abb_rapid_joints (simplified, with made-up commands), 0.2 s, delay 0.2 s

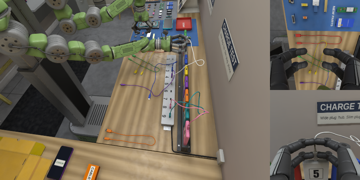R joints -34 49 -2 35 63 42 7, 804 121 193, 100 -1 5, -1 -100 -1, 0, tips 18 -6 130, 18 6 131, -18 11 129, -18 -10 128. L joints 12 -4 88 32 113 156 -79, 521 291 160, 0 1 -100, 100 -1 0, 36, tips 19 26 131, 18 -26 131, -18 -26 131, -18 26 131. Torso joints 673. Base. Camera 714 -647 756, -21 58 -78, 98 17 -14
T_ROB_R: MoveAbsJ [-34.0,49.2,-2.0,34.6,62.9,42.1,7.5], v10, fine, tool0;
T_ROB_R: g_MoveTo 0.0;
T_ROB_R: Set_thumb [18.3,-5.6,130.2];
T_ROB_R: Set_index [18.4,5.9,130.8];
T_ROB_R: Set_middle [-18.4,10.8,128.7];
T_ROB_R: Set_ring [-18.4,-9.9,128.4];
T_ROB_L: MoveAbsJ [11.6,-3.9,87.9,32.1,112.6,155.9,-79.4], v10, fine, tool0;
T_ROB_L: g_MoveTo 36.0;
T_ROB_L: Set_thumb [18.8,26.0,130.9];
T_ROB_L: Set_index [18.4,-26.0,130.7];
T_ROB_L: Set_middle [-18.4,-25.6,130.6];
T_ROB_L: Set_ring [-18.4,25.5,130.6];
Set_torso [672.6];
Set_base [0.0,0.0,0.0];

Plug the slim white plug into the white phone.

T_ROB_R: MoveAbsJ [-34.0,51.3,-4.7,31.8,59.5,42.8,11.4], v80, fine, tool0;
T_ROB_R: Set_thumb [18.3,16.2,111.1];
T_ROB_R: Set_index [18.4,-26.2,99.6];
T_ROB_R: Set_middle [-18.4,-19.5,103.5];
T_ROB_R: Set_ring [-18.4,19.5,104.0];
T_ROB_L: MoveAbsJ [11.6,-3.1,87.4,31.7,112.6,155.8,-79.3], v20, fine, tool0;
T_ROB_L: g_MoveTo 35.9;
T_ROB_L: Set_thumb [18.8,25.8,130.8];
T_ROB_L: Set_index [18.4,-26.0,130.9];
T_ROB_L: Set_middle [-18.4,-25.9,130.7];
T_ROB_L: Set_ring [-18.4,25.8,130.7];
Set_base [0.0,-0.1,0.0];
